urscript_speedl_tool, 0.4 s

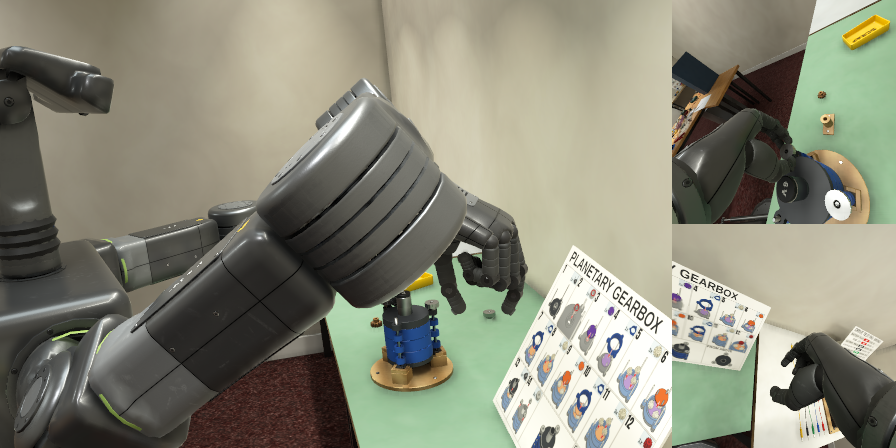R 119 276 692, 0 100 0, 94 0 -33, 21, tips 15 22 124, 15 72 126, 6 44 74, -10 40 66, -22 39 59. L 40 485 1300, 1 100 2, 67 1 -74, 19, tips 16 -30 124, 24 -63 125, 7 -64 125, -10 -43 56, -22 -42 51. Base. Camera 628, -3 24 97, 99 12 0

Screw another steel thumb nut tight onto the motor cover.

speedl(in_tool([-0.001, -0.001, 0.000, 0.00, 0.00, 0.00]), a=5) # right
rq_move(198) # right
set_thumb([0.000, 0.000, 0.000]) # right
set_index([0.000, 0.000, 0.000]) # right
set_middle([0.000, 0.000, 0.000]) # right
set_ring([0.000, 0.000, 0.000]) # right
set_little([0.000, 0.000, 0.000]) # right
speedl(in_tool([0.000, -0.003, 0.000, -0.02, -0.02, 1.44]), a=5) # left
rq_move(245) # left
set_thumb([0.000, 0.000, 0.000]) # left
set_index([0.000, 0.000, 0.000]) # left
set_middle([0.000, 0.000, 0.000]) # left
set_ring([0.000, 0.000, 0.000]) # left
set_little([0.000, 0.000, 0.000]) # left
set_base([0.000, 0.000, 0.000])
